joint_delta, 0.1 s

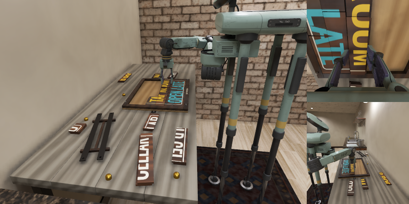R joints 96 103 -69 138 -66 94 -46, 498 -121 43, 0 0 -100, 100 0 0, 48. Torso joints 588. Base. Camera 334 1127 479, 19 -89 -42, -98 -19 -4

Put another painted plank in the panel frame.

R500499497502497498501490 B500500500
